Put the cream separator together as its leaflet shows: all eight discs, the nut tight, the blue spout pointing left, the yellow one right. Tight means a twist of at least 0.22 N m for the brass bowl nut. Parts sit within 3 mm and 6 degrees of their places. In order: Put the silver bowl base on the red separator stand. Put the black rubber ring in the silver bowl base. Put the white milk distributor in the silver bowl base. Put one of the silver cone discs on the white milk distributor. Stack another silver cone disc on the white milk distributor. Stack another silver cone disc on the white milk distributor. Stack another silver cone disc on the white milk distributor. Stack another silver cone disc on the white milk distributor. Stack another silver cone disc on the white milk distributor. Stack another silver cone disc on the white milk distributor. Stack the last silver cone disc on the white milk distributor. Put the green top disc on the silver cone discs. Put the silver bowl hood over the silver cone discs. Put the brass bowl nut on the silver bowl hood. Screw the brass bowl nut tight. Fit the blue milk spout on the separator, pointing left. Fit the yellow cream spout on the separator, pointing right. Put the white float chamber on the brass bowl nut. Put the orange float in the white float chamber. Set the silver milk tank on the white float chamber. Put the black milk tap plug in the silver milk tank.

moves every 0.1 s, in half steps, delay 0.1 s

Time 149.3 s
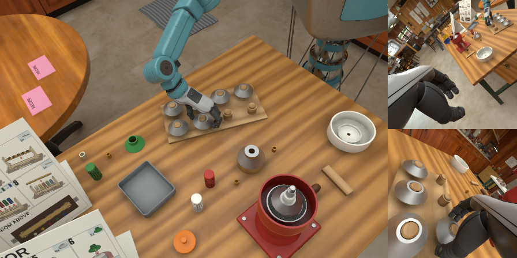C555 R490690390501600500592499460061t515508624i524584625m507585625e495625457 L702613384500600500577500564027t515474624i524432625m506432625e751583460

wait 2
R500498500t500502500i500499500
R500494500t500503500
R500478500m500498500
R500458498i500499500
R503430493500502500500
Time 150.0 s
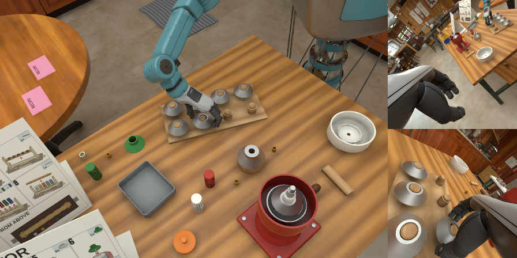C555 R490688390501600500592499460060t515509624i524584625m507585625e494624458 L702613384500600500577500564027t515474624i524432625m506432625e751583460

R507414486500506500500e484466512
R514426480500508498500i500499500e486470503
R516450474500510498500
R520462464500512500500
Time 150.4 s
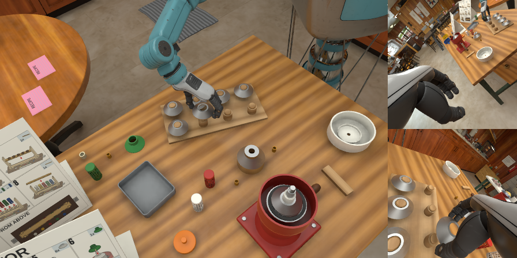C555 R491672387501600499590499457060t515509624i524584625m507585625e491618460 L702613384500600500577500564027t515474624i524432625m506432625e751583460

R524458453500516500500
R535454438500522500500
R544450424500528500500
R550450416500530500500e492456457
